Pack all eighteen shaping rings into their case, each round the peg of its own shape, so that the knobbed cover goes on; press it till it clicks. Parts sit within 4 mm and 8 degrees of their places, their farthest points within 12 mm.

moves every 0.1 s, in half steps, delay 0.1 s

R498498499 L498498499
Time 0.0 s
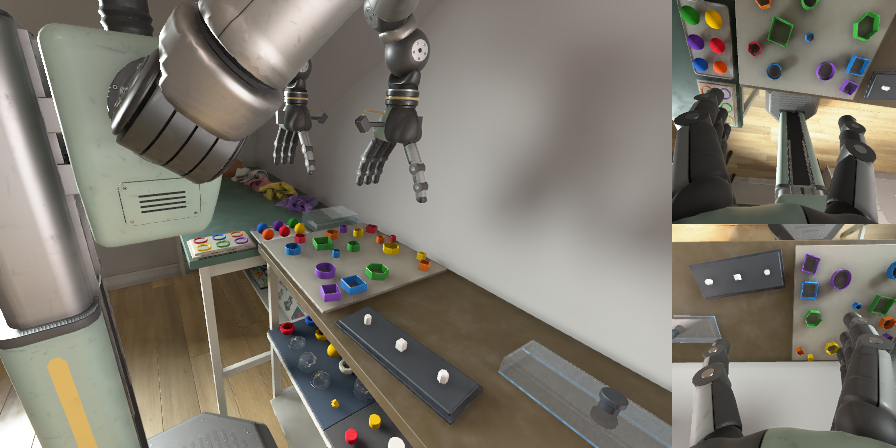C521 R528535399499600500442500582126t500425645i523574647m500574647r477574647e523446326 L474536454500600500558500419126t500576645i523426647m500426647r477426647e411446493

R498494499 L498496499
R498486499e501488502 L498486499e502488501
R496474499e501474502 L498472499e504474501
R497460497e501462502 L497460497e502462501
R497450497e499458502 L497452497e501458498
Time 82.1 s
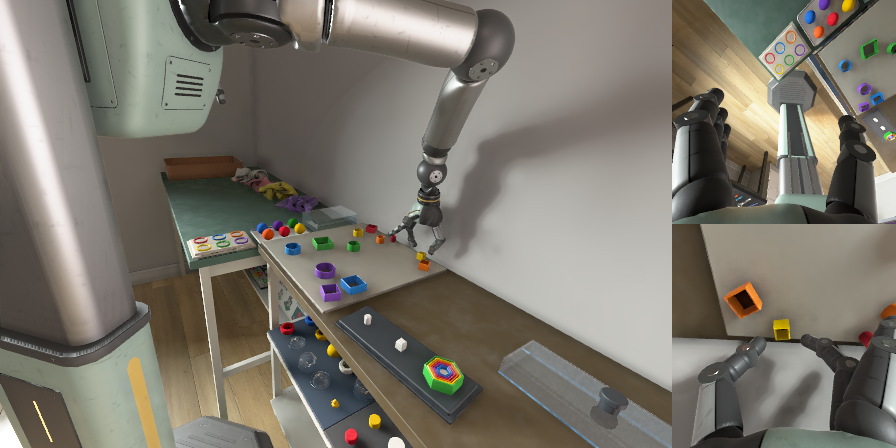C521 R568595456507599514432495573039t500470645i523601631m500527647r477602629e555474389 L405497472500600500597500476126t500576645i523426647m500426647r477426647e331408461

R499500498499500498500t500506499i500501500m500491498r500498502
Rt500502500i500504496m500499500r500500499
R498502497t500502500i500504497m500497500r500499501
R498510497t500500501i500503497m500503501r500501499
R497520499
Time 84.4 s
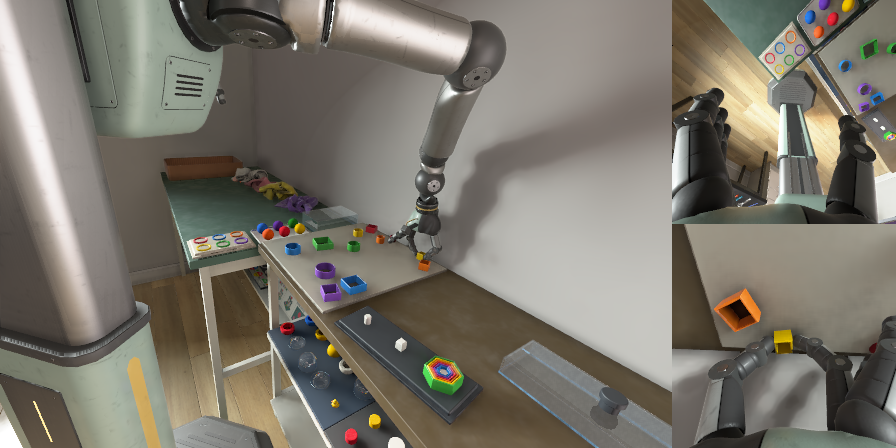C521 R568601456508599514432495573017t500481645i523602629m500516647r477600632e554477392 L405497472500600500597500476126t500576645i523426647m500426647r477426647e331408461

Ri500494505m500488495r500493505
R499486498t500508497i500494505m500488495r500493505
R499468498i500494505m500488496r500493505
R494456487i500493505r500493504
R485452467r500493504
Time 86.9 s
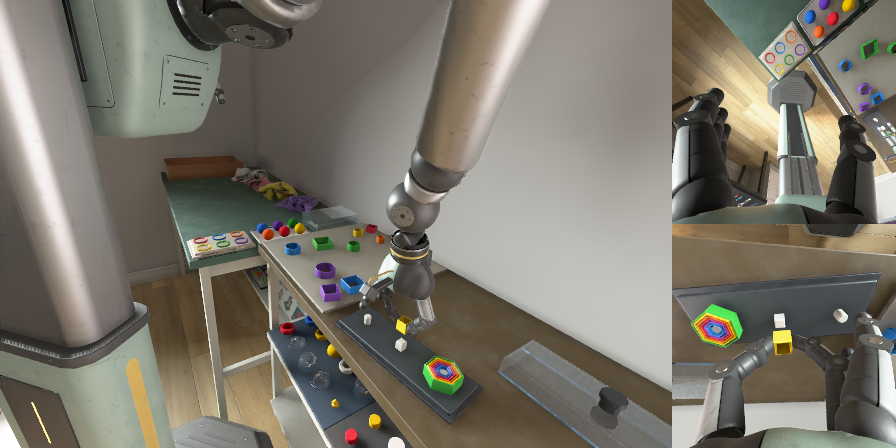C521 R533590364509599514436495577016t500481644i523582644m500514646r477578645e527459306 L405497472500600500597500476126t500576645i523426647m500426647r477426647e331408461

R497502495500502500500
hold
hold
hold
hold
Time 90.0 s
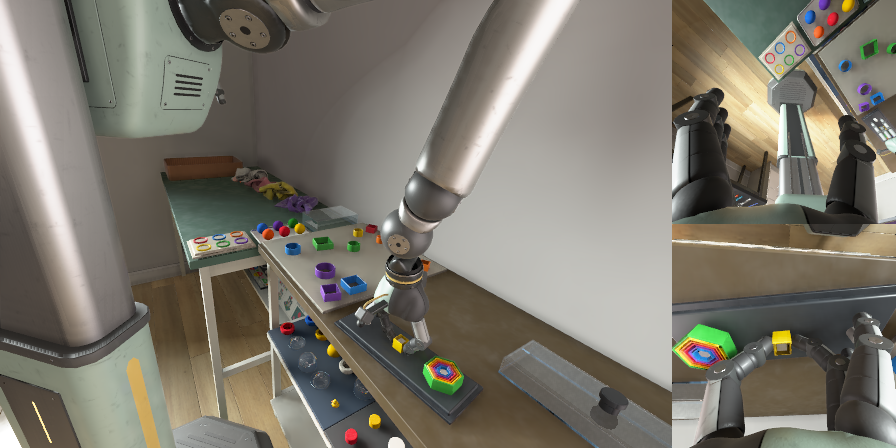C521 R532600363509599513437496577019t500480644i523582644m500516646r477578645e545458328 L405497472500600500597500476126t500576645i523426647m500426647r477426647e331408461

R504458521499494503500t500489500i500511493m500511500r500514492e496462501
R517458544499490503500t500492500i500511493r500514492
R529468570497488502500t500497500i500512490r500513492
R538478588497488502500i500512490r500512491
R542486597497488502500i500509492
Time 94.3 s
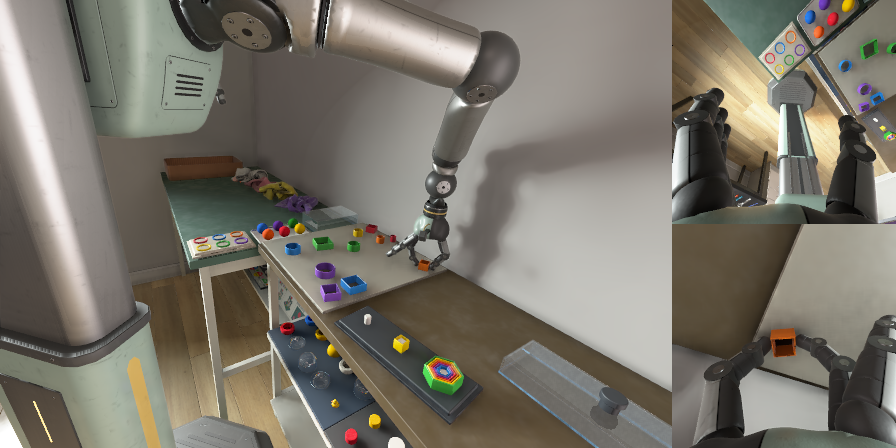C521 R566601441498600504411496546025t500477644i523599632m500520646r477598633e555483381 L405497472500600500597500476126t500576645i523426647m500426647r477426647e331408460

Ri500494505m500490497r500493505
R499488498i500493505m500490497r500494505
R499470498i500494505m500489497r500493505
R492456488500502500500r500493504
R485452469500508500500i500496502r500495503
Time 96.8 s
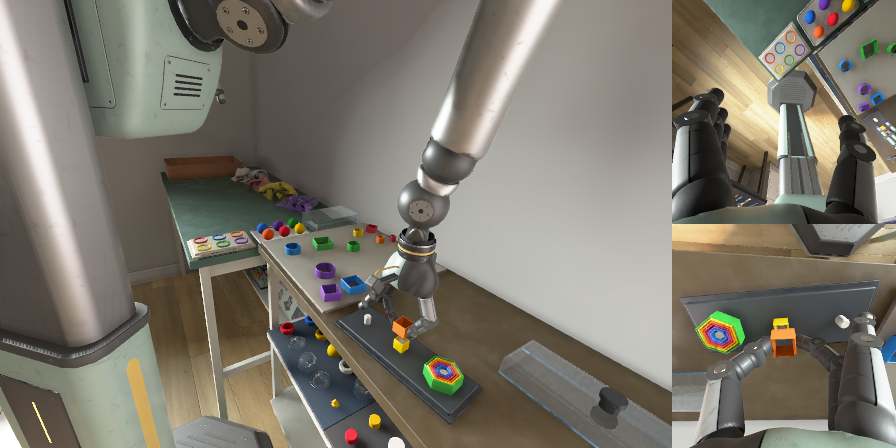C521 R533591363500600504437496578023t500479644i523584643m500519646r477581644e543450328 L405497472500600500597500476126t500576645i523426647m500426647r477426647e331408461

hold
hold
hold
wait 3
R499500498
hold
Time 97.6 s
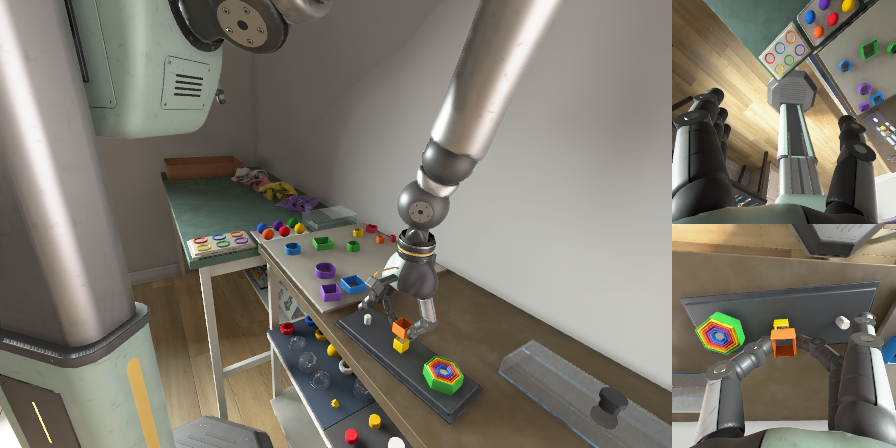C521 R533591363500600504437497578023t500479644i523584643m500519646r477581644e543450328 L405497472500600500597500476126t500576645i523426647m500426647r477426647e331408461

hold
R497498499
hold
R497500499
R496506498499500498500
R497514495498500497500
R498516497
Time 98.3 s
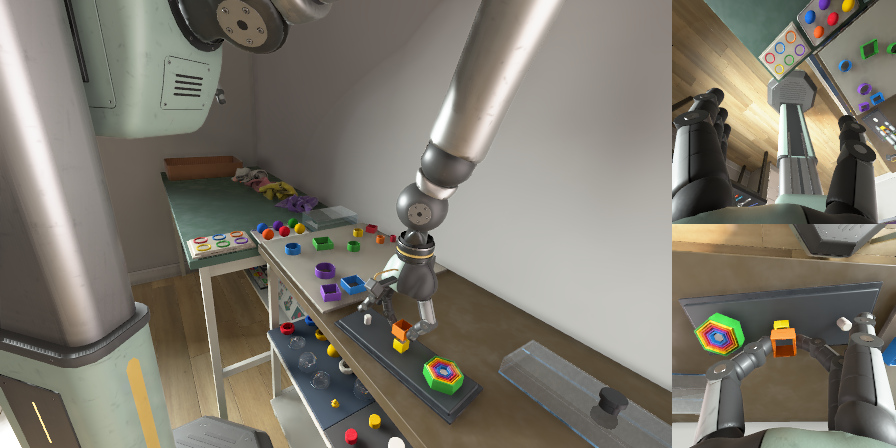C521 R533592363500600504437497578023t500479644i523584643m500519646r477581644e544451328 L405497472500600500597500476126t500576645i523426647m500426647r477426647e331408461

R499516498
R497518499
R497520499
R497520499
R499520498
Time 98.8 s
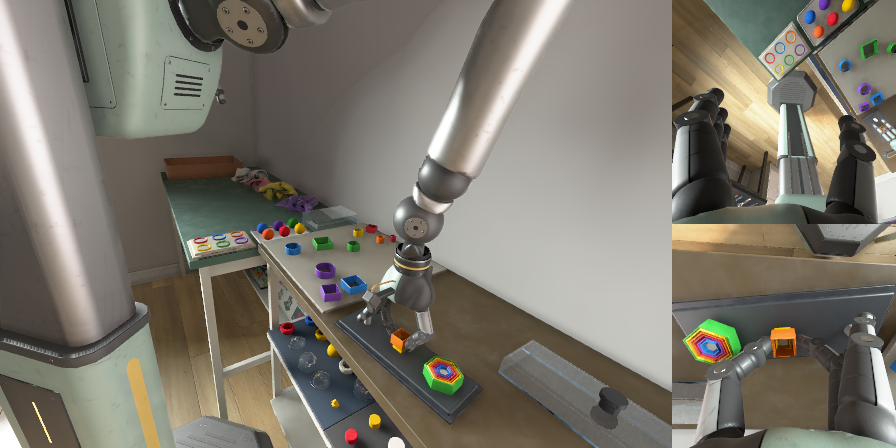C521 R533598363501600503437498578023t500479644i523584643m500519646r477581644e547455332 L405497472500600500597500476126t500576645i523426647m500426647r477426647e331408461

R499514498
Re507502514
hold
R497502499
hold
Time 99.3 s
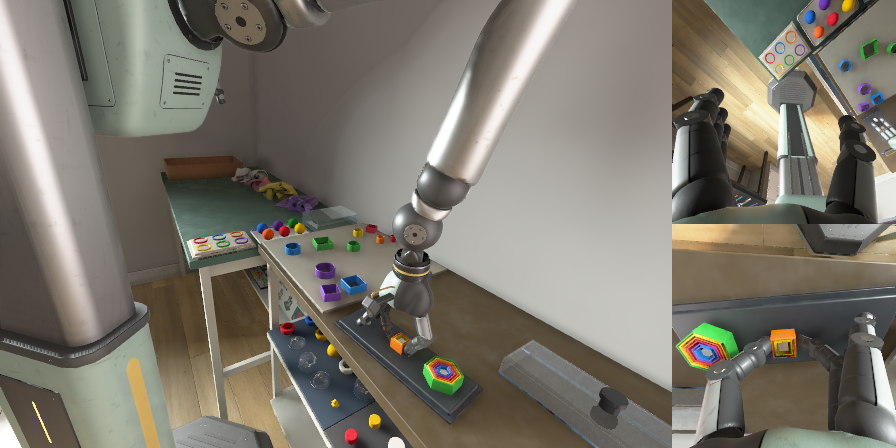C521 R533600362501600503437498578022t500479644i523584643m500519646r477581644e549457336 L405497472500600500597500476126t500576645i523426647m500426647r477426647e331408461

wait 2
Rt500504499i500502499m500495499r500499500
R497500499t500501500i500501500m500499500r500501500
Rt500499500m500501500r500501500
hold
R499498498t500499500i500499500m500501500r500499500
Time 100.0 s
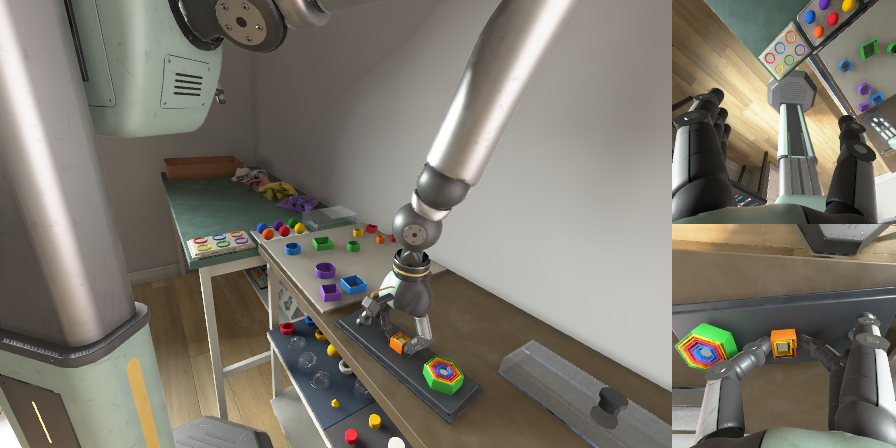C521 R533600363501600503437498578025t500478645i523585643m500520646r477582644e549457336 L405497472500600500597500476126t500576645i523426647m500426647r477426647e331408461

R499494498t500498500i500501500r500501499
R497480499t500494500i500503498m500505500r500505497
R499464503t500490500i500511493m500509500r500512492
R507458522502496499500i500511492m500509500r500513491
R515460545502494499500i500510493r500513491
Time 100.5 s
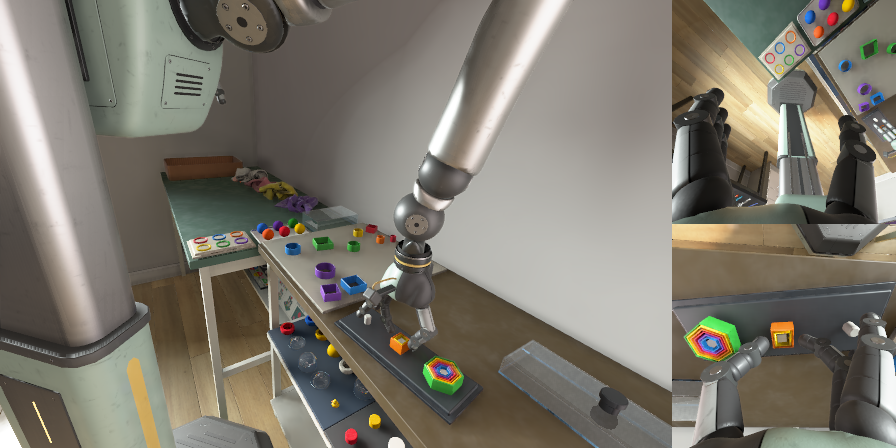C521 R533595363501600503437498578038t500471645i523590639m500527646r477588640e547454333 L405497472500600500597500476126t500576645i523426647m500426647r477426647e331408461

R524468573503492498500i500505496r500510493
R531478595503492498500i500505496r500507495
R531488606503492498500i500504497r500504496
R529494607503492498500i500504497
R524496606502492496500i500504497r500501499
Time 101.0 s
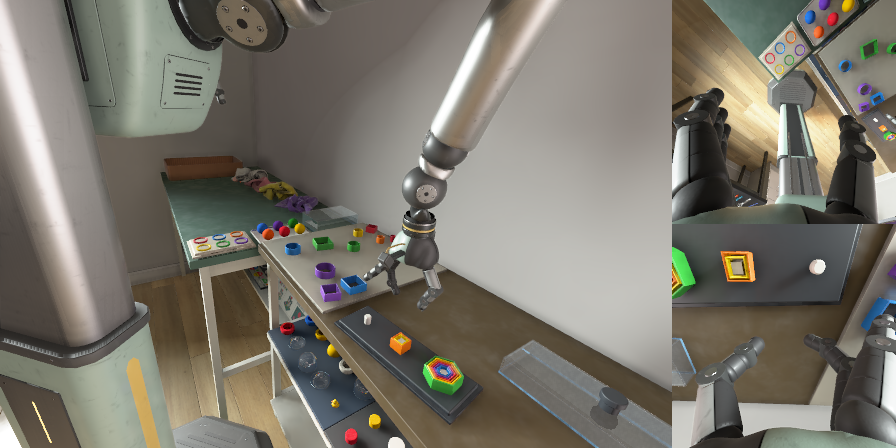C521 R541589386502600506431497573046t500467645i523598634m500531646r477601631e549456336 L405497472500600500597500476126t500576645i523426647m500426647r477426647e331408461

R519496607502494496500i500504496r500504496
R517496606503494498500r500504496
R515498607503492498500r500504496
R510498608503492498500
R507498610503492498500
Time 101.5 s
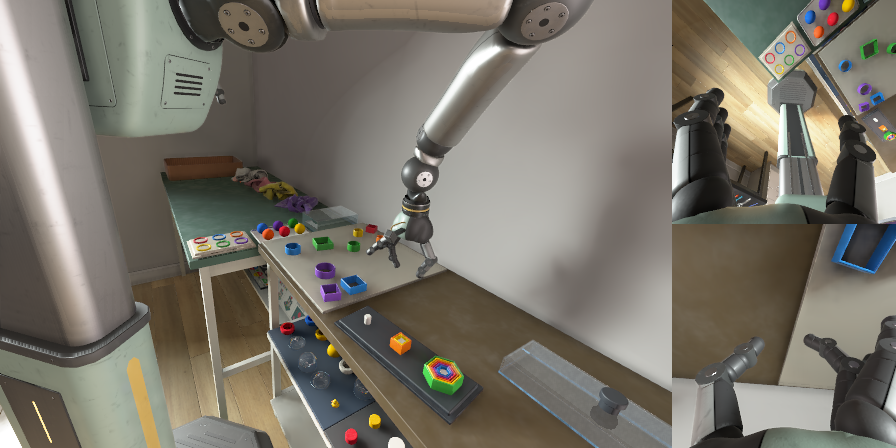C521 R547589416504600509426497567046t500467645i523602630m500531646r477600632e555467352 L405497472500600500597500476126t500576645i523426647m500426647r477426647e331408461

R503498608503492498500
R500498610503492498500
R498498606503492498500e499530587
R494496609503492498500
R492496608503492498500
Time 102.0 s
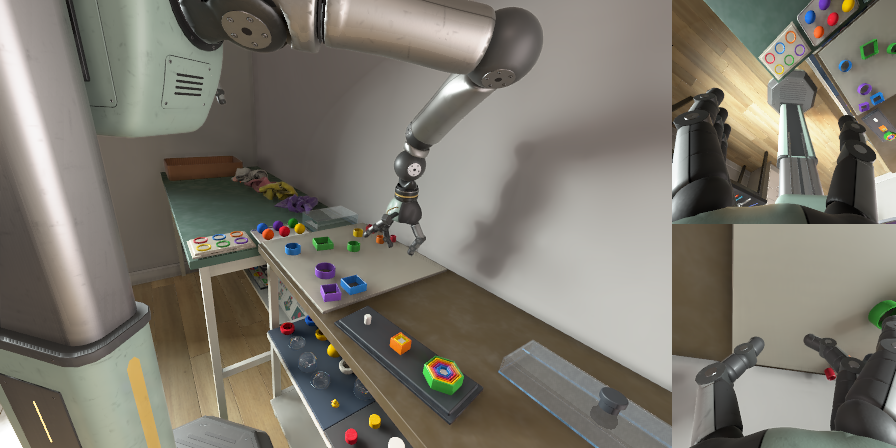C521 R548589446504599512421496561046t500467645i523602629m500531646r477600632e556478373 L405497472500600500597500476126t500576645i523426647m500426647r477426647e331408461

R486500607503492498500
R483498606505492497500
R481496606505492497500
R475498605503492498500
R473498606503492498500
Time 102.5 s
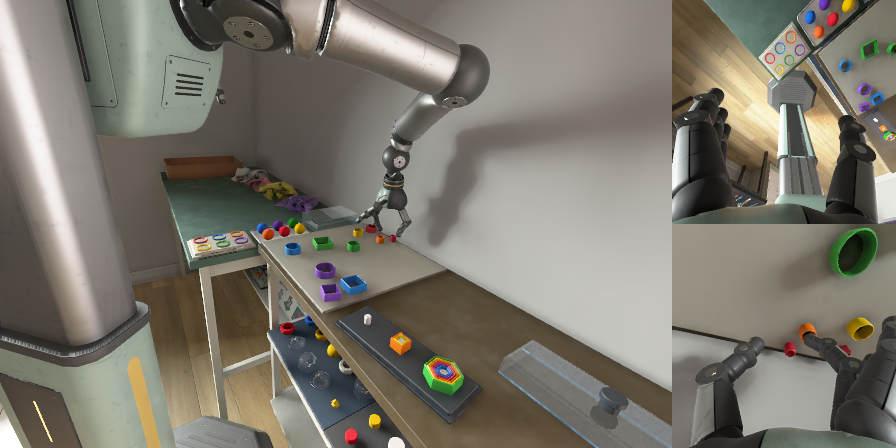C521 R544589476505599515417496555046t500467645i523602629m500531646r477600632e551485396 L405497472500600500597500476126t500576645i523426647m500426647r477426647e331408461

R471500605503492498500
R469502599503492498500e446512593
R470504586504492499500e447508580
R474506570506492498500e453510564
R483512544505492497500
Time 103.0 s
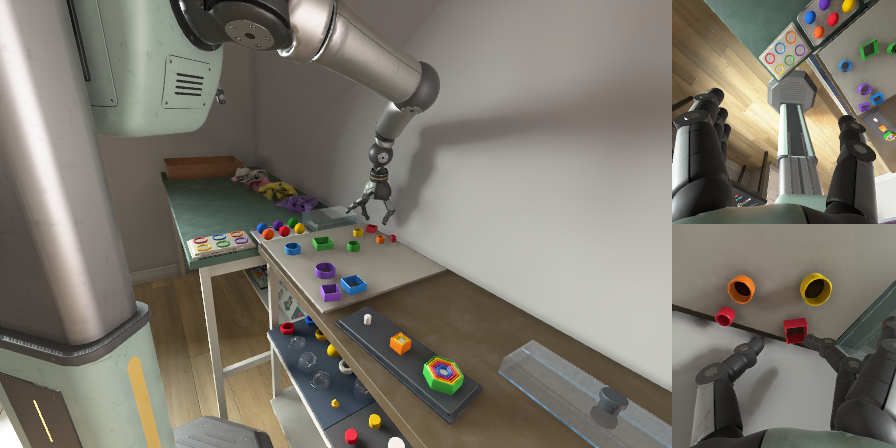C521 R537590503504598518413495548046t500467645i523602629m500531646r477600632e538489420 L405497472500600500597500476126t500576645i523426647m500426647r477426647e331407461

R489514524503494498500
R494510506502496499500
R497504499
hold
hold
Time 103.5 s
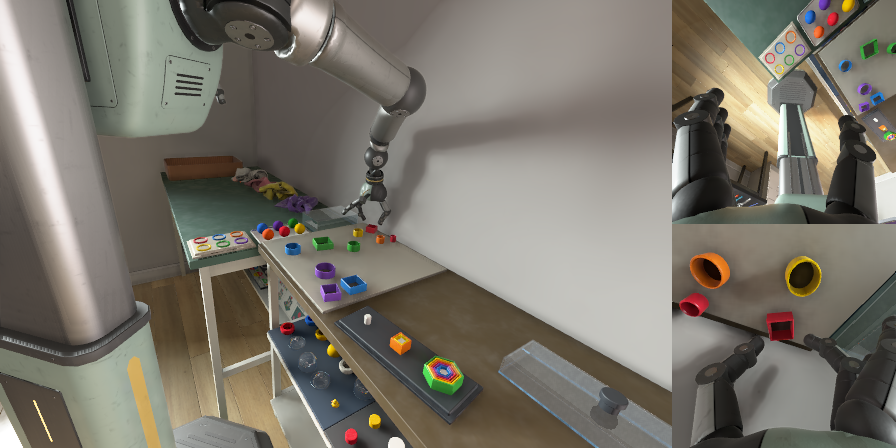C521 R536593508505598520411495544046t500467645i523602629m500531646r477600632e533491426 L405497472500600500597500476126t500576645i523426647m500426647r477426647e331408460

hold
hold
hold
R498496497
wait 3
R498514497506502498500
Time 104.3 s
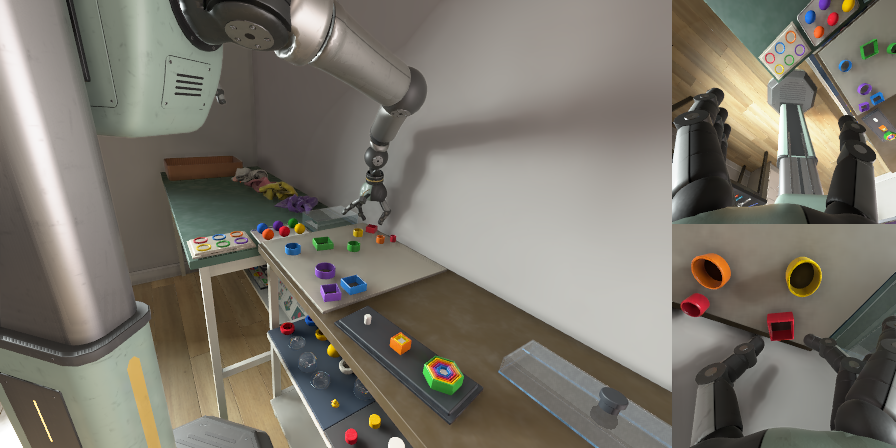C521 R536593508505598521411495544046t500467645i523602629m500531646r477600632e533491426 L405497472500600500597500476126t500576645i523426647m500426647r477426647e331408460

R499532496511502495500
R501536494
R501526497503500498500
R499514498
hold
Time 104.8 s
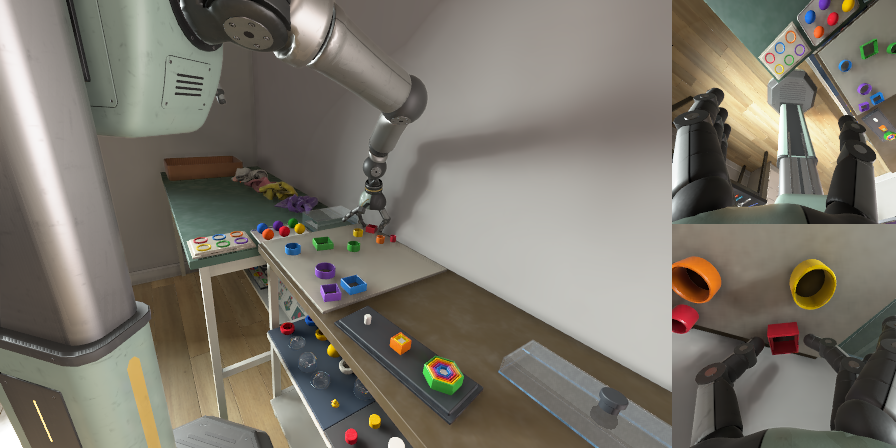C521 R536600507507596525411495545046t500467645i523602629m500531646r477600632e534495423 L405497472500600500597500476126t500576645i523426647m500426647r477426647e331408460

R497498499
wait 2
Rt500503500m500497500r500503497
Rt500507500m500493500
Rt500510500m500490500
Rt500503500i500499501m500496500r500503498
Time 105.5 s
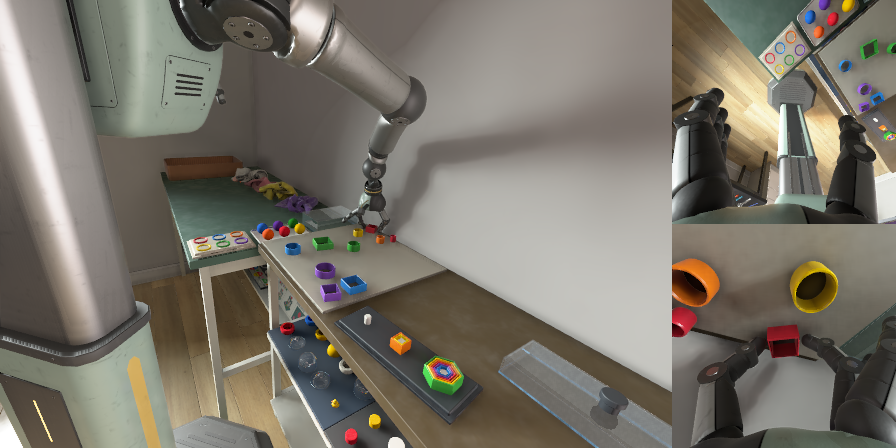C521 R536601507507596525411495545039t500471645i523602629m500527646r477599632e533495423 L405497472500600500597500476126t500576645i523426647m500426647r477426647e331408460

Rt500506499i500496503m500491498r500501499
Rt500508498i500494505m500487496r500496503
R499486498t500509498i500494505r500494505
R499468498t500509498i500494505r500494505
R503456486500502500500i500493505r500494505
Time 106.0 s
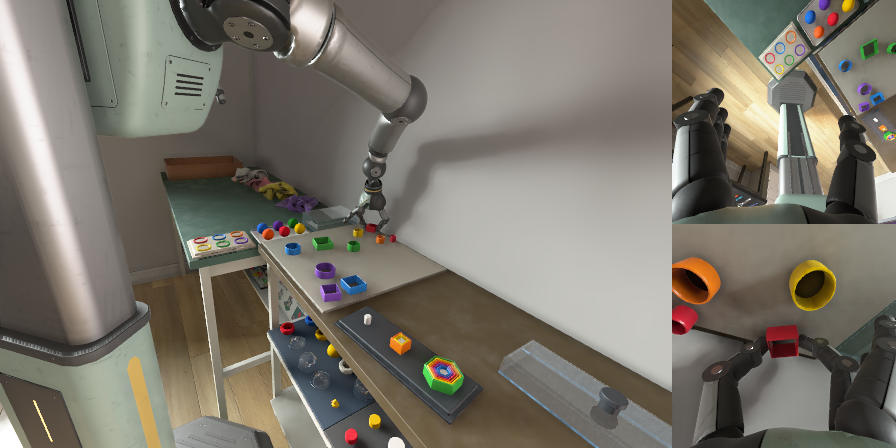C521 R536599508507596526411495545029t500475645i523597634m500522646r477596635e534495423 L405497472500600500597500476126t500576645i523426647m500426647r477426647e331408460

R509452463500504500500i500493504r500494504
R519458438500506500500i500493504r500495503
R527470413500508500500i500493504r500497502
R528484396500508500500i500494504r500495503e549476418
R526490393500508500500
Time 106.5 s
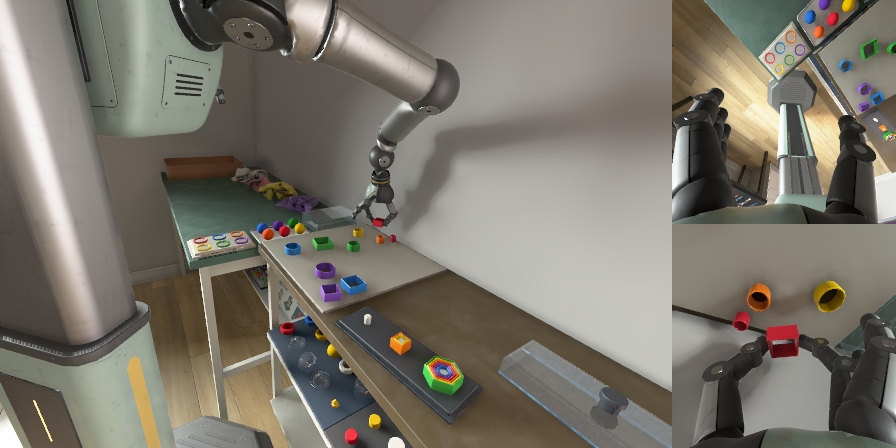C521 R541589492509596525413495550029t500475645i523586640m500522646r477589640e544489410 L405497472500600500597500476126t500576645i523426647m500426647r477426647e331408460

R523494392500508500500i500494503
R518496393498508501500i500493503r500497502
R516498392498508501500
R513498391500508500500
R510498391500508500500r500500499
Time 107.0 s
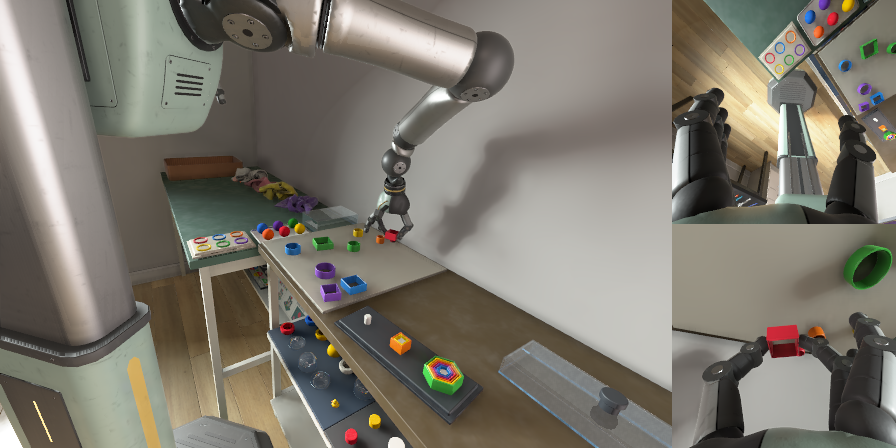C521 R546589463510596524417495556029t500475645i523578645m500522646r477584643e554483385 L405497472500600500597500476126t500576645i523426647m500426647r477426647e331408461

R507498390500508500500
R503498388500506500500r500500499
R498498387500506500500r500496502
R496500388500508500500r500494503
R492500388500508500500
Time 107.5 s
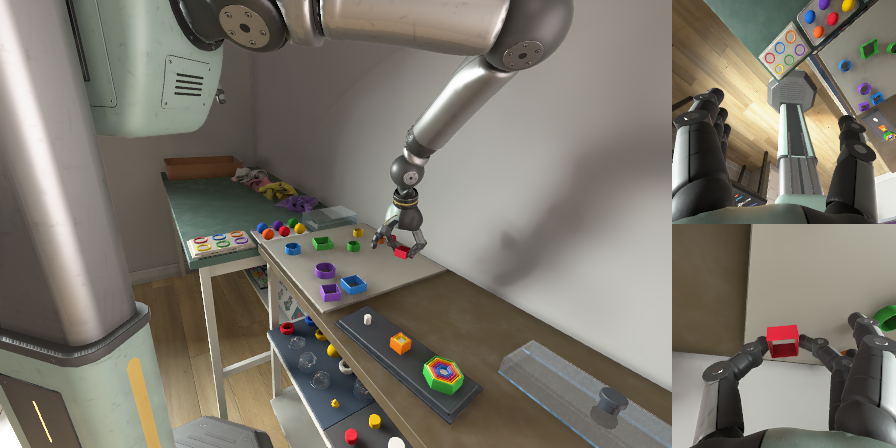C521 R548589433512596524422495562029t500475645i523578645m500522646r477582643e556473361 L405497472500600500597500476126t500576645i523426647m500426647r477426647e331408461

R490498390500508500500
R486498390498508501500e484458434
R482500388498508501500
R480498392500508500500
R475500388500506500500
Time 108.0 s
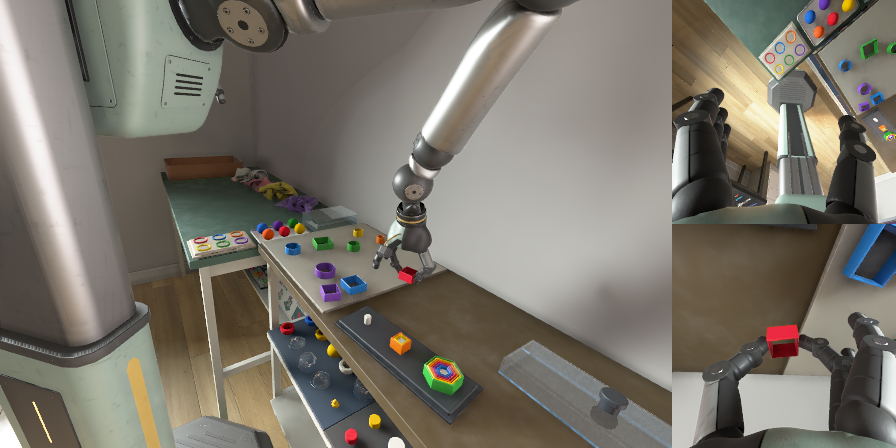C521 R544589403514597522427495568029t500475645i523578645m500522646r477578645e552461342 L405497472500600500597500476126t500576645i523426647m500426647r477426647e331408461

R472498394500506500500
R469498394500508500500e477466465
R466500393500508500500e478470466
R466500400500508500500
R468500414500508500500
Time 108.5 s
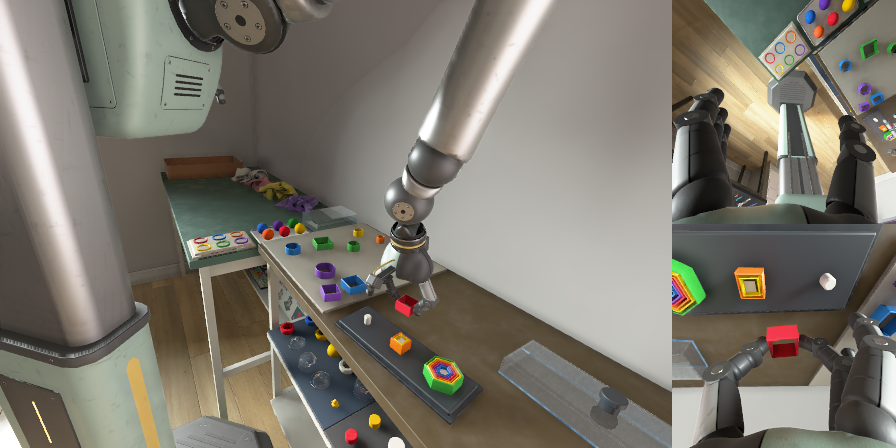C521 R537589374515597521432495573029t500475645i523578645m500522646r477578645e546450332 L405497472500600500597500476126t500576645i523426647m500426647r477426647e331408461

R475502440500508500500e503492505
R486506464500508500500e511502517
R492508481e512508518
R495506492500502500500e510506515
Re506506513
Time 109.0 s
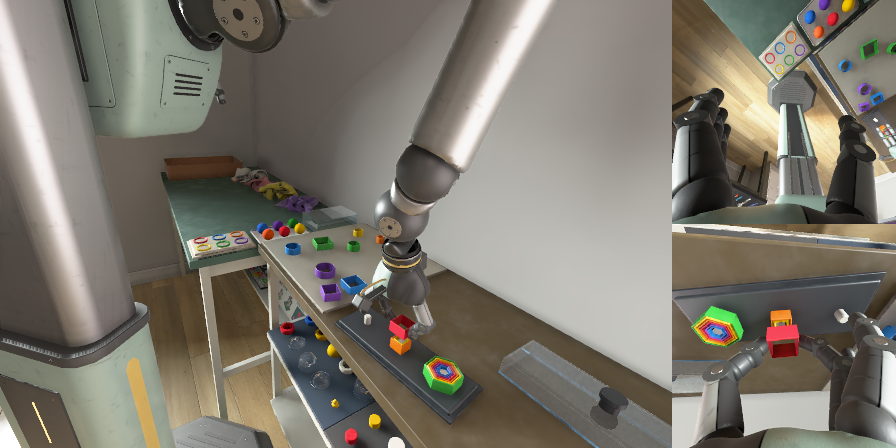C521 R532590362516597520436495577029t500475645i523578645m500522646r477578645e546449333 L405497472500600500597500476126t500576645i523426647m500426647r477426647e331408461

R496500498
hold
hold
R497498499
hold
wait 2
